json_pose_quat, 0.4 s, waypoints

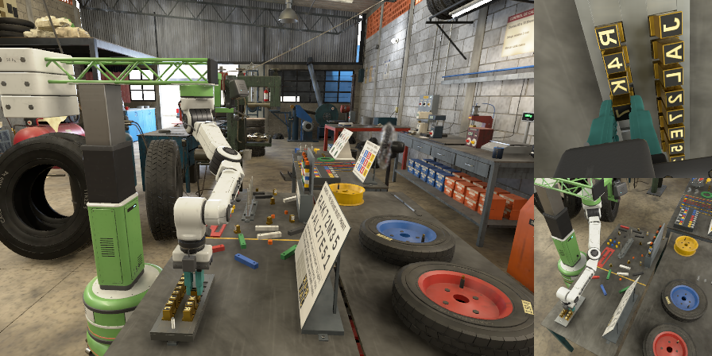R 471 -631 76, 0 0 -100, -100 -1 0, 17. Base. Camera 703 -1382 588, -5 97 -25, 100 5 1
{"arm": {"position": [0.471, -0.631, 0.076], "rotation": [0.001, -0.710, 0.705, -0.001], "gripper": 0.017}, "base": [0.000, 0.000, 0.000]}

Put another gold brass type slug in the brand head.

{"arm": {"position": [0.470, -0.632, 0.074], "gripper": 0.000}}
